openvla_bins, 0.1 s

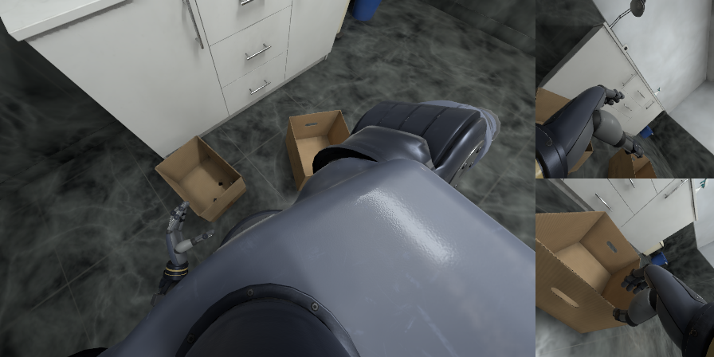R 407 -63 881, 14 9 99, -27 -95 13, 44, tips 15 17 124, 21 77 126, 5 76 125, -13 76 121, -27 78 109. L -211 122 538, 70 -68 18, 70 71 -2, 96, tips 15 12 123, 21 -106 124, 4 -106 125, -13 -107 122, -28 -104 102. Camera 1096, 0 -36 -93

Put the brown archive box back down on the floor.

126 125 114 125 129 129 117 128 128 128 128 128 128 128 128 128 128 128 128 128 128 128 128 128 128 128 128 128 255 128 128 128 128 128 128 128 128 128 128 128 128 128 128 128
